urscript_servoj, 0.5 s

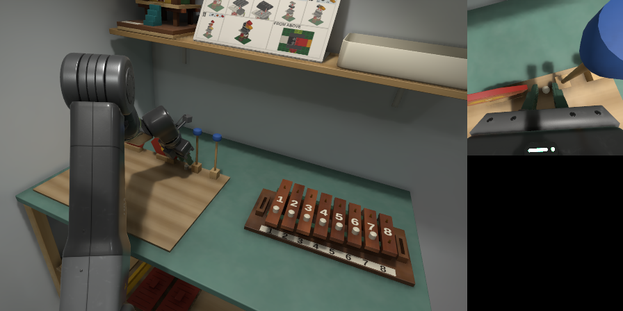R joints -30 41 80 -32 38 63, 673 209 48, 51 -10 -86, -19 -98 0, 28. Torso joints 264. Base. Camera -81 -255 606, 80 30 -51, 40 -91 9
servoj([-0.5213, 0.7175, 1.4019, -0.5631, 0.6715, 1.0985])
rq_move(190)
set_torso([0.264])
set_base([0.000, 0.000, 0.0000])

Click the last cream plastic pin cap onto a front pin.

servoj([-0.5205, 0.7395, 1.4576, -0.6729, 0.5878, 1.2046])
